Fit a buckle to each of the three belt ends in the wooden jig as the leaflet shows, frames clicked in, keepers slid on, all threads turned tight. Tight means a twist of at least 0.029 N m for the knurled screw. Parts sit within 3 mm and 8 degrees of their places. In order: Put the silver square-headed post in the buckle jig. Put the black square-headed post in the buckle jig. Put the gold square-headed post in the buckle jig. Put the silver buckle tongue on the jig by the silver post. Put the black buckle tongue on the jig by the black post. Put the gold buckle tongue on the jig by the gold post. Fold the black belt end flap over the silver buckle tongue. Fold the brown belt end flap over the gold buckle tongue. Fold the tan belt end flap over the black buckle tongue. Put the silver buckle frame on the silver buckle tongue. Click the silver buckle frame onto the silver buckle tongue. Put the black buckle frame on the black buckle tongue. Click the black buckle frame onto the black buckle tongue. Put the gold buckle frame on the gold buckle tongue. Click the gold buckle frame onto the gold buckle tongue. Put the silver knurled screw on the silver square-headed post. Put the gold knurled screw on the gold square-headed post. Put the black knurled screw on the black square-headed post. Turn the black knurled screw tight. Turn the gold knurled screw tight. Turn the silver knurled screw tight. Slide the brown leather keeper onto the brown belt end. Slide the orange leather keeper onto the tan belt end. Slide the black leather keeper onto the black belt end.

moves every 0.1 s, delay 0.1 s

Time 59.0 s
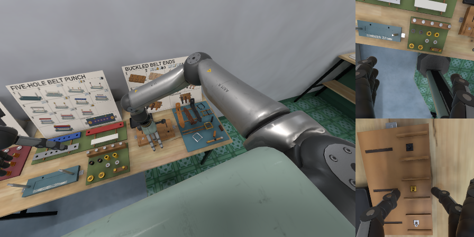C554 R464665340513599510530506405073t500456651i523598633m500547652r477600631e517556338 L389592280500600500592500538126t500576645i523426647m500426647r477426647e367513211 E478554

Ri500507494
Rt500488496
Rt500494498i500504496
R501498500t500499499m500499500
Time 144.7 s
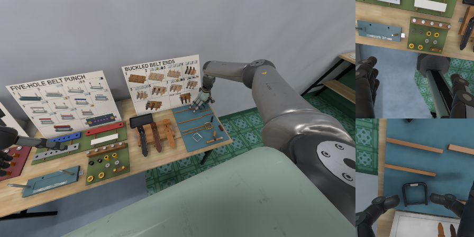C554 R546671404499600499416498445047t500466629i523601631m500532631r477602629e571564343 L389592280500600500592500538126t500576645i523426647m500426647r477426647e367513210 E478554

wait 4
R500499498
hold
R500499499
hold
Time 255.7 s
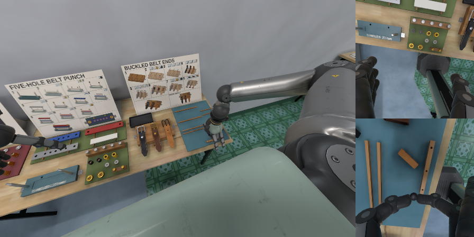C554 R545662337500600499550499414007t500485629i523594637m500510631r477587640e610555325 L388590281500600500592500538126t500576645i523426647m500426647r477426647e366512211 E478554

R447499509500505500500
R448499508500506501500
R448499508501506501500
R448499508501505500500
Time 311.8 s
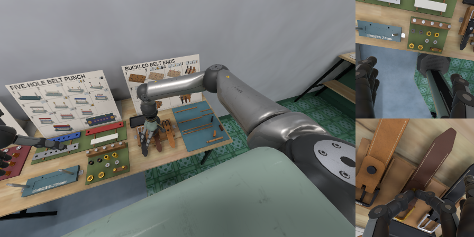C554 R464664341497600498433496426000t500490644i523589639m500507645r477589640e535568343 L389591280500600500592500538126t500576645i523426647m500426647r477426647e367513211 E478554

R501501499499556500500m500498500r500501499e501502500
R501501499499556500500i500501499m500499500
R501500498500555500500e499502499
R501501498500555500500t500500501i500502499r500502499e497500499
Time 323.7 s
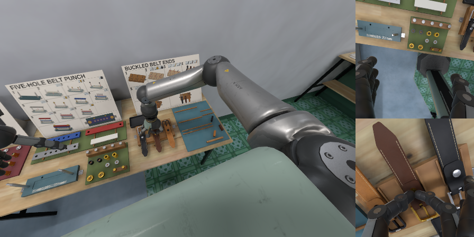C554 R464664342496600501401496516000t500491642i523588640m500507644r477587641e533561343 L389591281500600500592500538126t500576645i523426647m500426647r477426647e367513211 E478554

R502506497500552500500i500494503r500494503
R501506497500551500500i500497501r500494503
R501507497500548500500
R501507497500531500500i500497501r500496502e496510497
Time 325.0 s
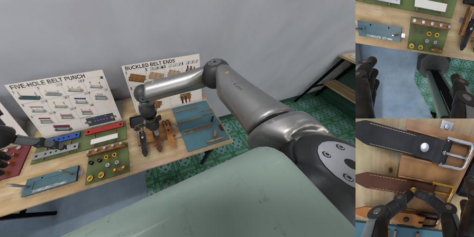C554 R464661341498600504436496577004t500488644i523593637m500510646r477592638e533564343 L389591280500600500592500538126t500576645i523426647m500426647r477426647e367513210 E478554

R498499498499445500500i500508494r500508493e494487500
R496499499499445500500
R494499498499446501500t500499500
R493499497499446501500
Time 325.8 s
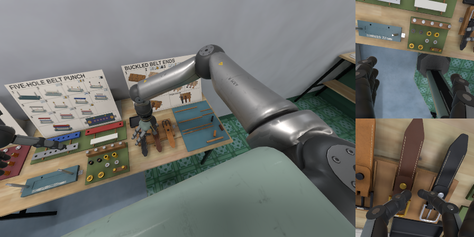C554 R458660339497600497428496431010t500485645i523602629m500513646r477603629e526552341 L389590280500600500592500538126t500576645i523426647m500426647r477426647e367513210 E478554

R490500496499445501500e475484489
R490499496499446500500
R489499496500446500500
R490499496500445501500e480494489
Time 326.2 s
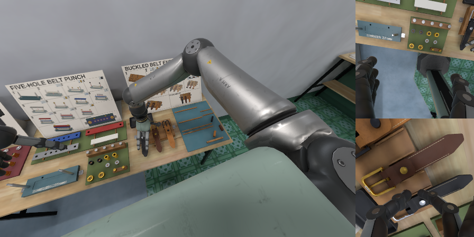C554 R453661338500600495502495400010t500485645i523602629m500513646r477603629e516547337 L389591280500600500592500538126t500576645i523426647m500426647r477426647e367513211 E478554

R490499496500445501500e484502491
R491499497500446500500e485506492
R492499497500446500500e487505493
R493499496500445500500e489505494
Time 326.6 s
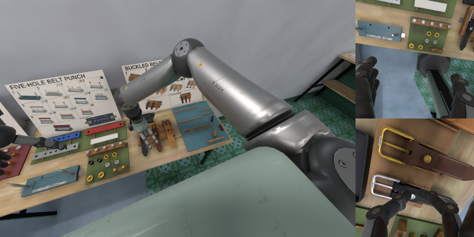C554 R449661336503600497575495434010t500485645i523602629m500513646r477603629e509545333 L389591280500600500592500538126t500576645i523426647m500426647r477426647e367513211 E478554

R494500496499446500500e491507495
R495499497499446500500e493507496
R496500498500445500500e495505498
R498500498500445501500e496502497
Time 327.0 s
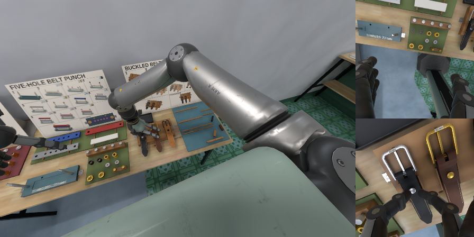C554 R446661335505600500599495509010t500485645i523602629m500513646r477603629e505547331 L389591280500600500592500538126t500576645i523426647m500426647r477426647e368513211 E478554

R500502498500445500500e497501498
R501502499500446500500e500503501
R501503499499447500500
R501503500499455500500e500500501
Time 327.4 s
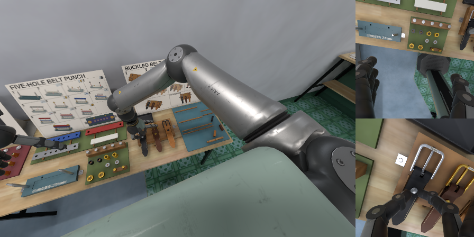C554 R445662335503600503561496579010t500485645i523602629m500513646r477603629e505548331 L389591281500600500592500538126t500576645i523426647m500426647r477426647e368513211 E478554

R501503499500465500500
R502501500500481501500
hold
R502499500500499500500
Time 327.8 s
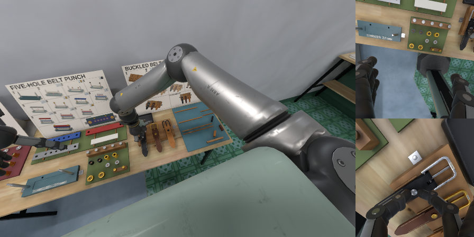C554 R445664335501600504522496597010t500485645i523602629m500513646r477603629e505547330 L389591280500600500592500538126t500576645i523426647m500426647r477426647e367513211 E478554

hold
hold
R501499498500501500500t500502500m500499500
R501499498500502501500t500502499i500499500m500497499r500499501
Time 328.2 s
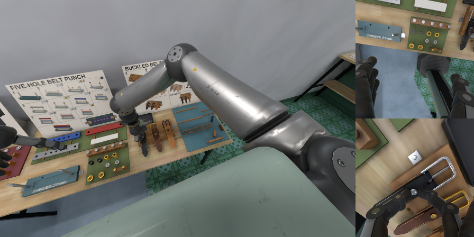C554 R445664335502600504522496598010t500485645i523602629m500513646r477603629e504547330 L389591280500600500592500538126t500576645i523426647m500426647r477426647e367513211 E478554

R501500498500505501500t500504499i500495504m500494498r500496503
R502501499500509500500t500501500i500501500m500500501r500500501
R501500499501518500500t500503499i500500501m500497499r500499501
R501500499501529500500i500497503m500497499r500497503
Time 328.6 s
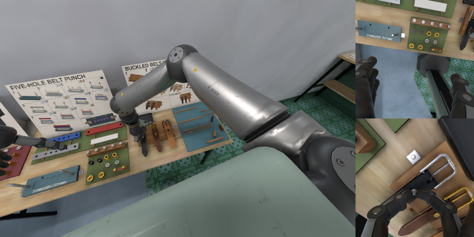C554 R445664335502600504532496595004t500488644i523601631m500510646r477601630e505548331 L389591280500600500592500538126t500576645i523426647m500426647r477426647e367513211 E478554

R501500499500543500500t500503499i500494505m500496498r500494505
R501500499500552501500i500494505r500494505
R501500499500557501500i500495504r500494505
R501500499500559500500i500496503r500494504
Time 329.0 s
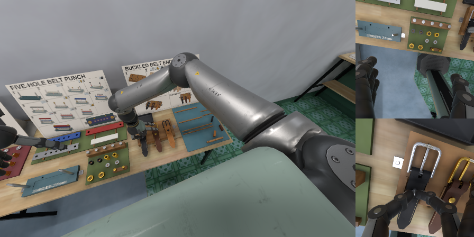C554 R445664335503600502584496553001t500490644i523596635m500508645r477596635e506554332 L389591280500600500592500538126t500576645i523426647m500426647r477426647e367513211 E478554

R501500499500558500500r500496503
R501500499500558500500r500499501e503514501
R501500499500558500500i500498501r500498501e503510501
R501500499500559500500r500499500e502504501
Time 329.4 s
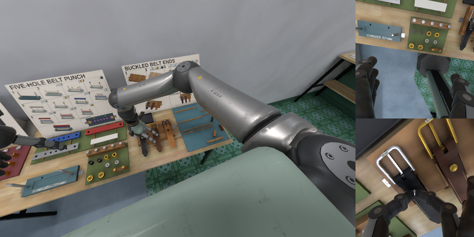C554 R445663335504600498595496469001t500490644i523593637m500508645r477593637e509560333 L389590280500600500592500538126t500576645i523426647m500426647r477426647e367512211 E478554

R501500499500558500500i500498501r500501499
R501500499500558501500i500497502r500499501e507510503
R502500499500558500500r500498501e507507502
R501500499500558500500i500498501r500497502
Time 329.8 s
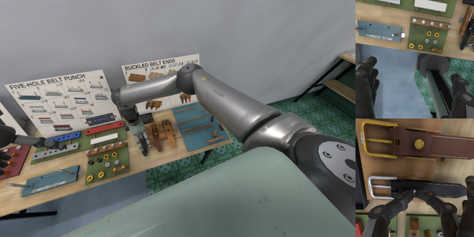C554 R445664335501600496537496407000t500490644i523590639m500508645r477592638e512563334 L389591280500600500592500538126t500576645i523426647m500426647r477426647e367513211 E478554

R501500499500558500500r500499500
R502500499500557500500r500499500
R502500499500558500500
R502500499500558500500e505514500
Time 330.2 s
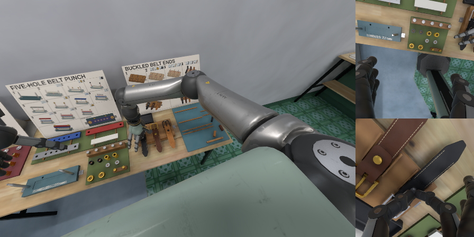C554 R445664335497600496452496412000t500490644i523588640m500507645r477589639e516570335 L389591280500600500592500538126t500576645i523426647m500426647r477426647e367513211 E478554

R502500499500558500500e502504501
R501500498500555500500
R501500498500556500500e500499500
R502500499500555500500t500497502i500512491m500504502r500511492e498497500
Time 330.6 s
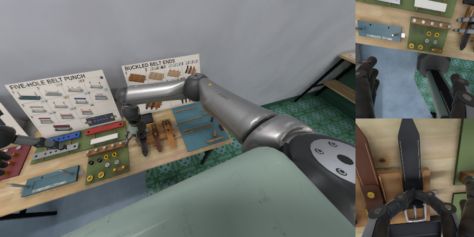C554 R445663335495600499402495479000t500490643i523588639m500507644r477588639e518573336 L389591280500600500592500538126t500576645i523426647m500426647r477426647e367513211 E478554

R501500499500555500500e497497499
R501500499500547500500t500496502m500503502e495498498
R501501499501525500500t500496502i500506496r500505496
Rt500495502r500503498
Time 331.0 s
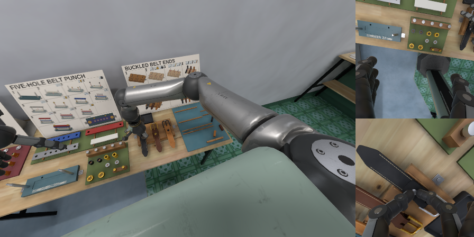C554 R445663335496600502413496549003t500490644i523599631m500510646r477598632e517571336 L389591280500600500592500538126t500576645i523426647m500426647r477426647e367513211 E478554

R502501499i500502498
R501499500500500500500r500502499
Rt500494503r500502498
hold
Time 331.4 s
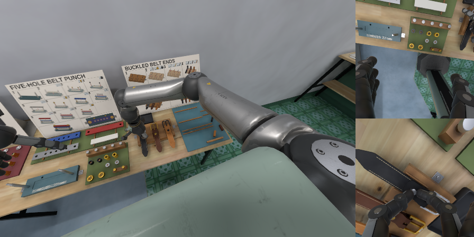C554 R445663335497600503414496552005t500488645i523602630m500510647r477601630e517571335 L389591280500600500592500538126t500576645i523426647m500426647r477426647e367513211 E478554

Rr500501499
hold
Rt500501500
R501499499500485500500t500499499m500503500e498488501
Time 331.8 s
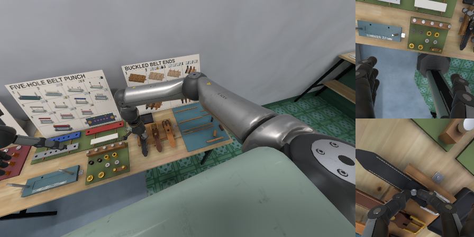C554 R445663335497600503414496551008t500484647i523602629m500510647r477603629e517571335 L389591280500600500592500538126t500576645i523426647m500426647r477426647e367513211 E478554

R502498500499461501500t500500498
R502498500499447501500t500500498e498481503
R502499500499443500500
R501499500500443500500
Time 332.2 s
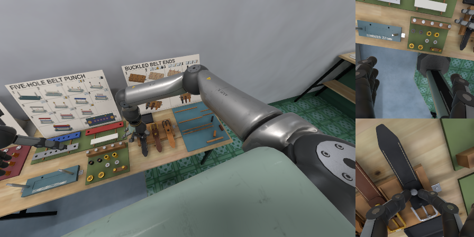C554 R445663335495600500400495495011t500485645i523602629m500513647r477603629e516565336 L389591280500600500592500538126t500576645i523426647m500426647r477426647e367513211 E478554

R501499500500442500500
R502499500499443500500
R502499500499444500500
R502499499500445500500
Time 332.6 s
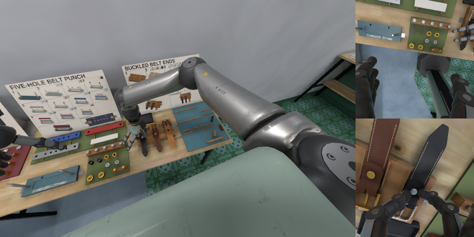C554 R445663335498600496439495421011t500485645i523602629m500513647r477603629e513559336 L389591280500600500592500538126t500576645i523426647m500426647r477426647e367513211 E478554

R501499499500444500500
R501499499499443500500
R502499500500442500500e484481491
R502499500500443501500
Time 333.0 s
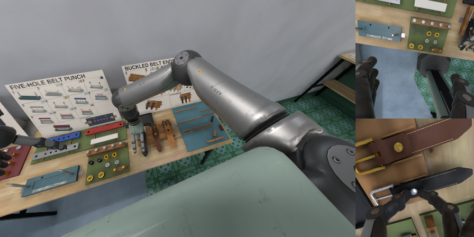C554 R445663335502600495520495402011t500485645i523602629m500513647r477602629e508553333 L389591280500600500592500538126t500576645i523426647m500426647r477426647e367513211 E478554

R501498499499443500500e489493493
R502499499499442500500e495505497
R502500499500443500500e498508500
R502499499500443500500e499508501
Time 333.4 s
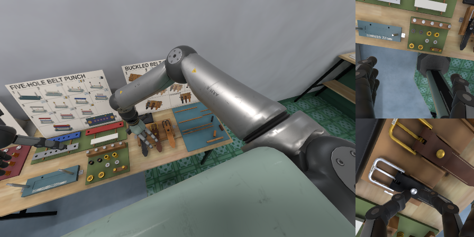C554 R445663335504600497588495452011t500485645i523602629m500513647r477602629e504549330 L389591281500600500592500538126t500576645i523426647m500426647r477426647e368513211 E478554

R501499498500443500500e498503500
R501499499500442500500e498500500
R502499499500442500500e500499501
R501499499499443500500e500499500
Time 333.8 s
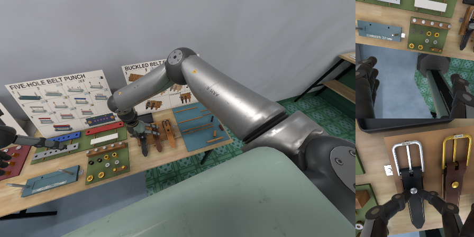C554 R445663334505600502593495536011t500485645i523602629m500513647r477602629e504550330 L389591280500600500592500538126t500576645i523426647m500426647r477426647e367513211 E478554

R501499499499442500500e501497501
R502499499500447500500
R502499500500457500500
R501500499500471500500
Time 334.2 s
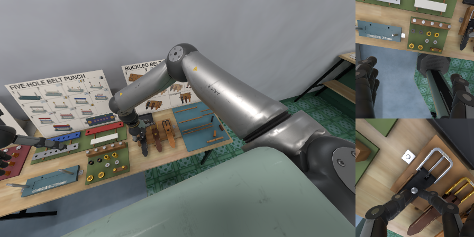C554 R446663334502600505538495592011t500485645i523602629m500513647r477602629e505547330 L389591280500600500592500538126t500576645i523426647m500426647r477426647e367513211 E478554

R501499499500487500500
hold
R502499500
hold
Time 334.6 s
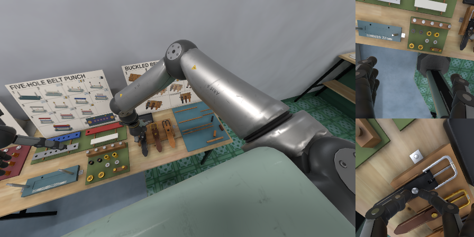C554 R445663334501600505520495598011t500485645i523602629m500513647r477602629e504545330 L389591280500600500592500538126t500576645i523426647m500426647r477426647e367513211 E478554

hold
R500499500499500501500t500501500m500498500
R500500501m500498499
R500501501500504500500t500503499i500499502m500494498r500497503
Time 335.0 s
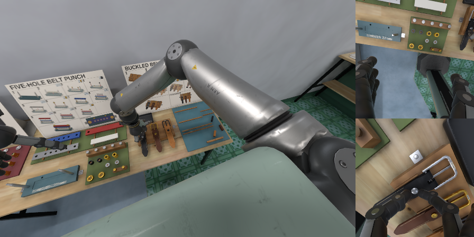C554 R445663335501600504521496598010t500485645i523602629m500513647r477602629e504545330 L389591280500600500592500538126t500576645i523426647m500426647r477426647e367513211 E478554

R501501499500509500500t500502500i500501500m500498500r500500501
R501501498500519500500i500499501m500497499r500499501
R501500499500529500500t500502499i500495504m500496499r500496503
R501500500500542500500t500503499i500494505
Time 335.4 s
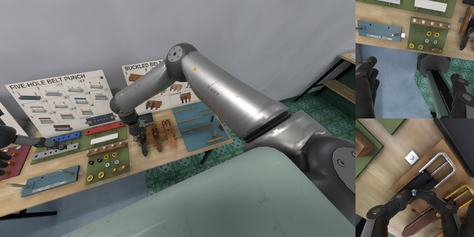C554 R445664335502600504541496591005t500487644i523602630m500510646r477601631e504547330 L389591280500600500592500538126t500576645i523426647m500426647r477426647e367513211 E478554

R501500499500553500500i500494505r500497502
R501500499500557500500i500494505
R501500498500558500500i500494505m500497499r500501499
R501500498500558500500
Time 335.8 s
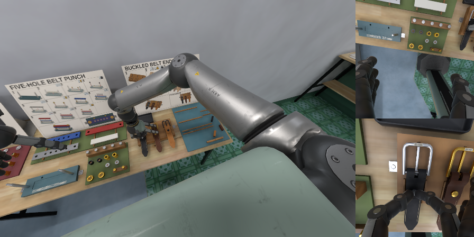C554 R445664335504600501593496536001t500489644i523595635m500508645r477592638e506554332 L389591280500600500592500538126t500576645i523426647m500426647r477426647e367513211 E478554

R501500498500559500500i500498501
R501501499500558499500i500502499e501510499
R501501500500559499500
R500500499501558500500i500499500e504505501
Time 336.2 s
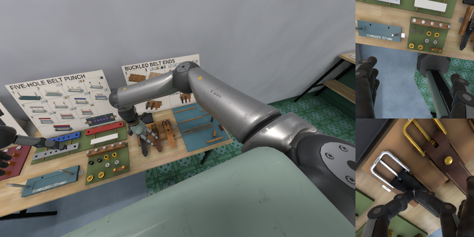C554 R445664335504600497587495451000t500489644i523593637m500507645r477591638e508561333 L389591280500600500592500538126t500576645i523426647m500426647r477426647e367513211 E478554

R501500499501558500500i500498501
R501500500500557500500
R502501500500556500500i500497502e507509503
R501501500500557500500
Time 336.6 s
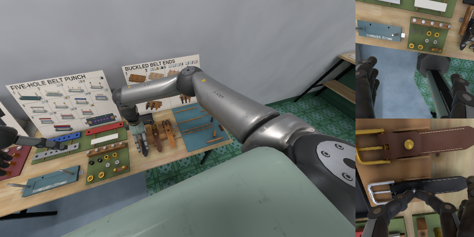C554 R445664335501600495519495402000t500489644i523592638m500507645r477591639e512565334 L389591280500600500592500538126t500576645i523426647m500426647r477426647e367513211 E478554

R501500499500558500500e508512502
R501500499500558500500
R501500499500558500500
R502500499500558500500
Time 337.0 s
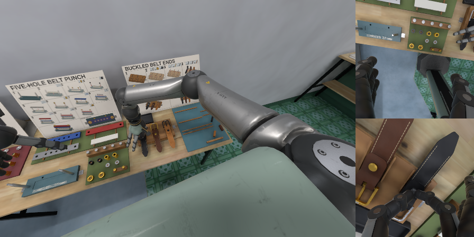C554 R445664335497600496438495422000t500489644i523589639m500507645r477591639e516570335 L389591280500600500592500538126t500576645i523426647m500426647r477426647e367513211 E478554

R501500499500558500500e503512499
R501500499500557500500e500503500
R501500498500556500500e497498500
R501500498500556500500e498496500
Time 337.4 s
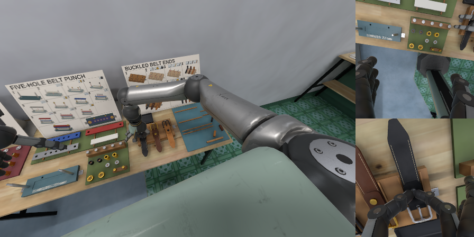C554 R445664335495600499400495497000t500489644i523589639m500507645r477591638e518574336 L389591280500600500592500538126t500576645i523426647m500426647r477426647e367513211 E478554

R501500498500556500500e495496499
R501500499500555500500e492496498
R501500499500555500500e493499497
R501500498500540500500
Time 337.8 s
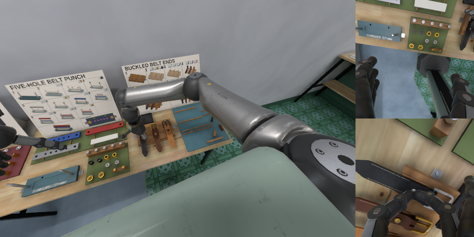C554 R445664335496600503431495573000t500489644i523589639m500507645r477591639e517572336 L389591280500600500592500538126t500576645i523426647m500426647r477426647e367513211 E478554

R501500498500518500500
hold
R501500499500500500500
hold
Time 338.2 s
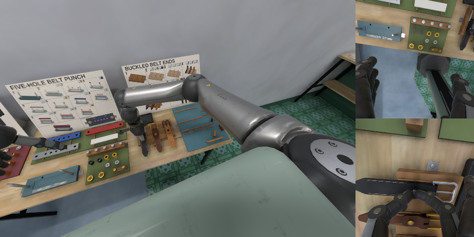C554 R445664335497600504453495588000t500489643i523589639m500507645r477591639e516573335 L389591280500600500592500538126t500576645i523426647m500426647r477426647e367513211 E478554

Ri500501499m500499500r500504497
R501498498t500498501i500507495m500502501e496495500
R501498498500485500500t500496501i500512491m500505501r500510492e497485502
R502499499500463500500i500511491m500506501r500509493
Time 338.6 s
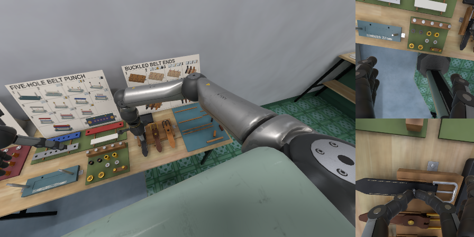C554 R445664335497600504451496587001t500489644i523592637m500508645r477592638e516572335 L389591280500600500592500538126t500576645i523426647m500426647r477426647e367513211 E478554

R502498500500450501500i500508493m500505501e501484504
R502499501500446501500t500498501
R502499501500445500500i500502499r500504496
R501499500500446500500e495486499
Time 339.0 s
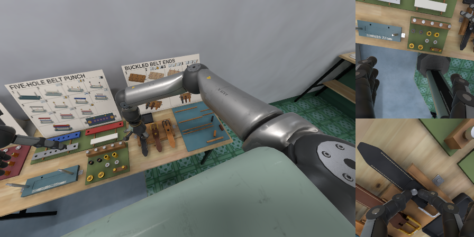C554 R445663335495600501405495531010t500486645i523602629m500513646r477600632e516564337 L389590280500600500592500538126t500576645i523426647m500426647r477426647e367512211 E478554

R501499499500446500500
R501499499500445500500i500499500r500504496
R502499500499445501500r500504496
R501498500499446501500
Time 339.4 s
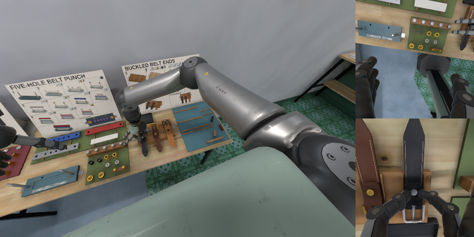C554 R445664334496600497412495452010t500485645i523602630m500513647r477599632e514559336 L389591280500600500592500538126t500576645i523426647m500426647r477426647e367513211 E478554

R501499500500445500500i500504497
R501499500500446500500i500504496
R501499500500446501500e485482491
R501499500500446501500i500501499e485485490
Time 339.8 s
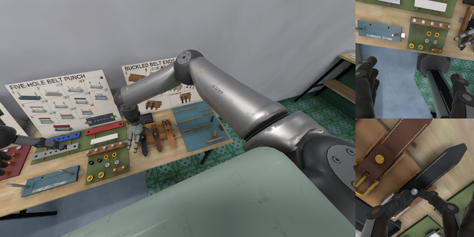C554 R445664335499600494476494403010t500485645i523602630m500513647r477599632e510553334 L389591280500600500592500538126t500576645i523426647m500426647r477426647e367513211 E478554

R502499499500446500500e489495494
R501499499500445500500e492503496
R501499499500446501500e496507497
R501499499500445501500e497507498
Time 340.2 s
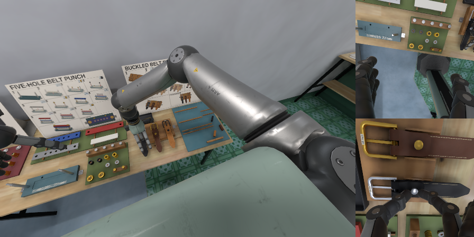C554 R445663335503600496555495416010t500485645i523603629m500513647r477599632e506549331 L389591280500600500592500538126t500576645i523426647m500426647r477426647e367513211 E478554

R502500499500445500500e494503497
R501499499500446500500e494501497
R501498499500446500500e496501499
R501499499500446501500e498500498
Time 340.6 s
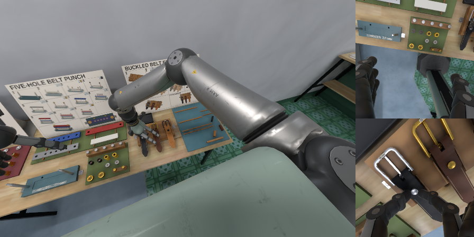C554 R445663335505600499598495483010t500485645i523602629m500513647r477599632e504550330 L389591280500600500592500538126t500576645i523426647m500426647r477426647e367513211 E478554

R501500499500446501500e500501501
R502499500500446500500e500501501
R502499500500446500500e500497501
R501499500500445501500e502498501
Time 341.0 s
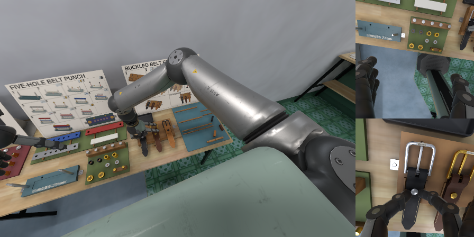C554 R445663335504600502580496560010t500485645i523602629m500513647r477599632e504550331 L389591280500600500592500538126t500576645i523426647m500426647r477426647e367513211 E478554

R502500499500451500500
R501499499500461500500
R501498499500474500500
hold
